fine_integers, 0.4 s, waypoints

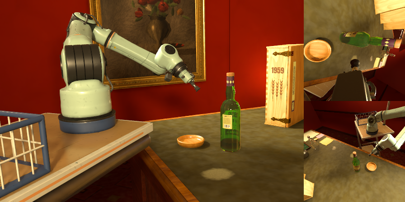R 718 -255 235, -3 -71 -71, -2 -71 71, 40. Camera -445 -675 441, 86 47 -19, 47 -88 -5
71840,-25470,23526,23566,-368,-203,4000

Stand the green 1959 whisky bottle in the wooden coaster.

71777,-27213,23188,23566,-360,-195,4000
